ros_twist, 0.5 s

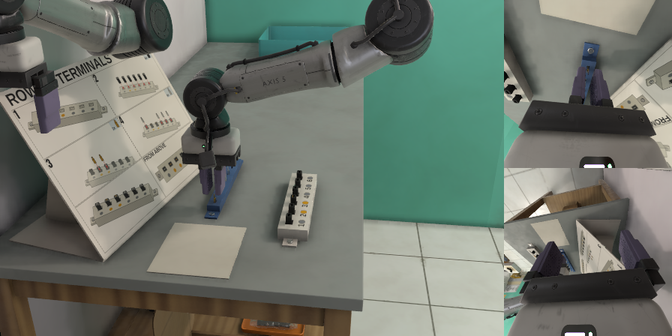R 506 -246 265, 0 0 -100, 0 -100 0, 94. L 248 -46 51, 0 0 -100, 0 -100 0, 12. Camera 1155 193 519, -89 -16 -42, -17 99 -2

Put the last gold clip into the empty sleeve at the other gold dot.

right_twist: {linear: {x: 0.000, y: 0.000, z: 0.000}, angular: {x: 0.00, y: 0.00, z: 0.00}}
right_gripper: {position: 0.094}
left_twist: {linear: {x: 0.001, y: 0.000, z: -0.018}, angular: {x: 0.00, y: 0.00, z: 0.00}}
left_gripper: {position: 0.012}
